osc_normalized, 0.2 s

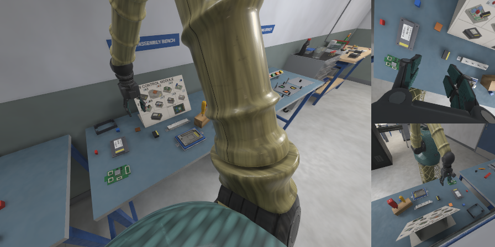R 704 -244 1107, 0 0 -100, -15 -99 0, 63. Base. Head -43 42. Camera 111 -58 1514, 54 -51 -67, -68 -73 0

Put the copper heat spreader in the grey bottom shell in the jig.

[0.066, -0.005, -0.102, 0.002, 0.004, -0.224, -0.07, 0.000, 0.000, 0.000, 0.000, 0.000]
